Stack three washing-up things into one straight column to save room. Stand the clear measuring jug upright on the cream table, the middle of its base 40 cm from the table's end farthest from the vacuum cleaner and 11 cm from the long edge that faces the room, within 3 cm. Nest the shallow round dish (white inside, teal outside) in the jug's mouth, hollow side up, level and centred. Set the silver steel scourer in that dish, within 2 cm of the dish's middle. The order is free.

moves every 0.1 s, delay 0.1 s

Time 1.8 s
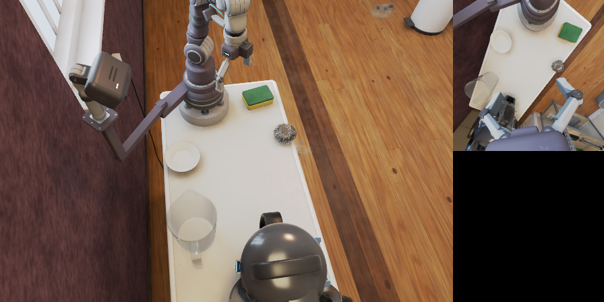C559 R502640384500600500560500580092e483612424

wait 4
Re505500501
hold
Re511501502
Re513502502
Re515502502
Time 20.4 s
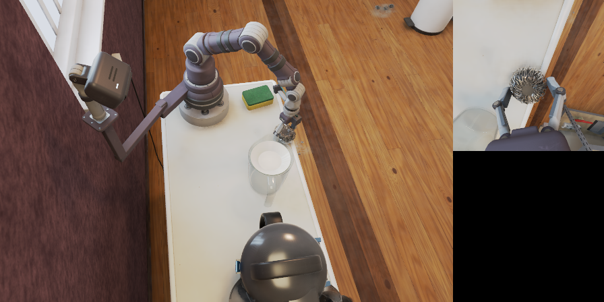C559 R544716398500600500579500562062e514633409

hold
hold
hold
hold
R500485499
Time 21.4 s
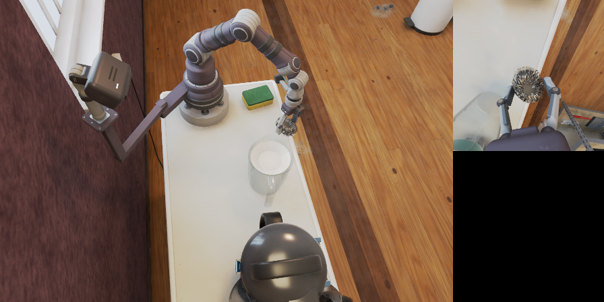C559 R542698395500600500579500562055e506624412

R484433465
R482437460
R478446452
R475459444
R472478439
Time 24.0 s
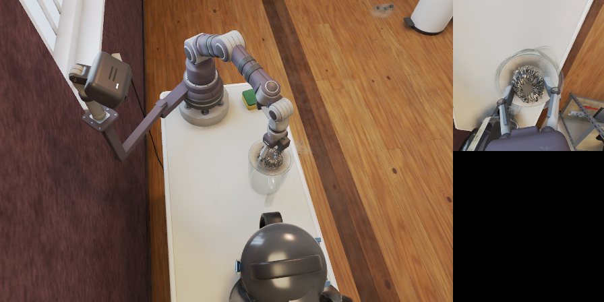C559 R527685359500600500579500561055e500630398

hold
R500501500500500500520
hold
hold
hold
hold
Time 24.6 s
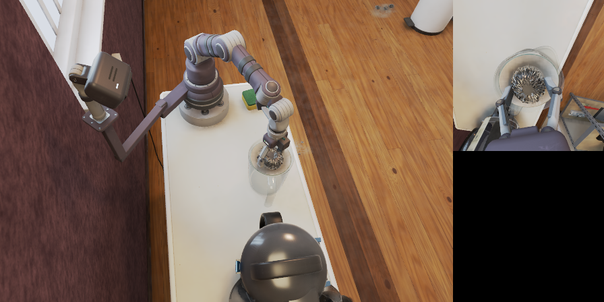C559 R527686359500600500579500561061e500630398

hold
hold
hold
R499491500
R499474501
R494459508500500500517
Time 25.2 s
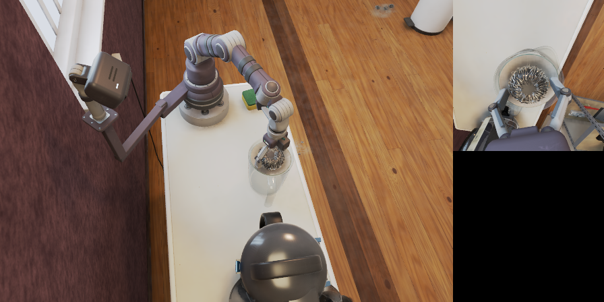C559 R527685359500600500579500561075e500630398

R487451519
R483456526
R483467525
R487480519
R491489512
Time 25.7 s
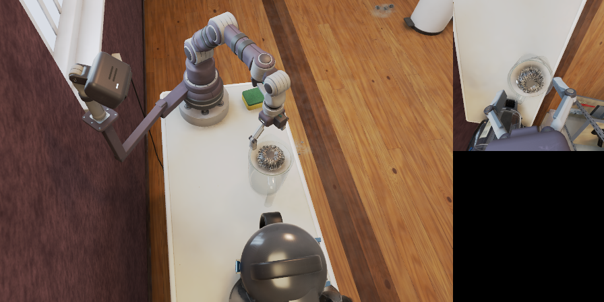C559 R522670365500600499579500561087e495621405

R495495507
hold
hold
hold
hold
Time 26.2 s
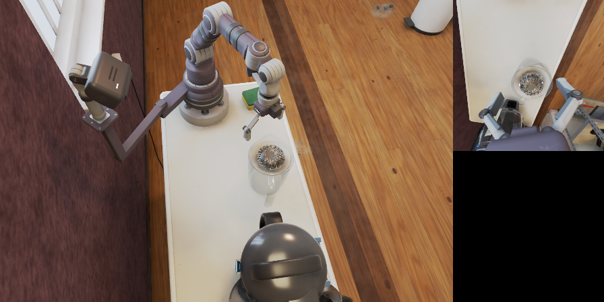C559 R520667368500600500579500561092e493619408

hold
hold
hold
hold
hold
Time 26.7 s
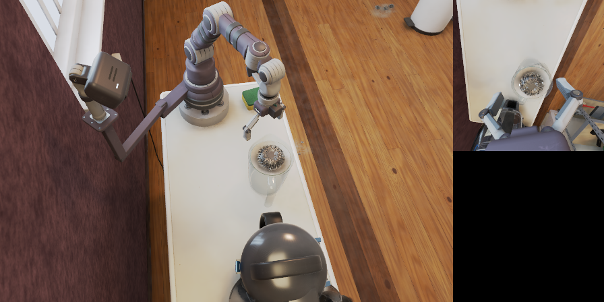C559 R520667368500600500579500561092e493619408

hold
hold
hold
hold
hold
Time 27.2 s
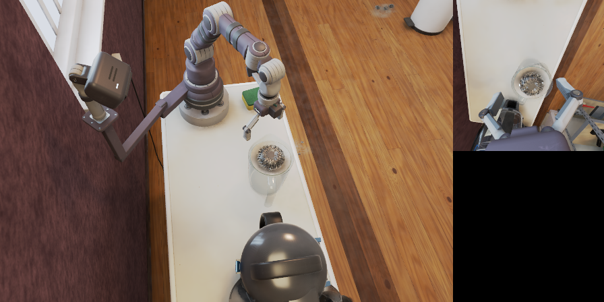C559 R520667368500600500579500561092e493619408

done
